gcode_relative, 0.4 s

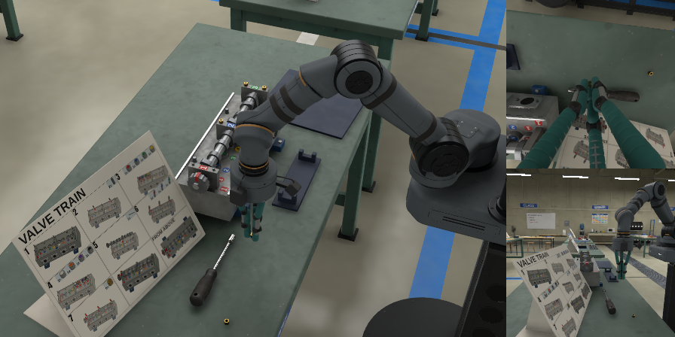R 466 318 110, 0 0 -100, -76 65 0, 8. Base. Camera 58 1404 1320, 27 -70 -66, -93 -36 1

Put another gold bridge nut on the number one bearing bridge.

G91 G1 X43.6 Y-33.9 Z43.0 A0.1 B0.0 C31.4 S0.1
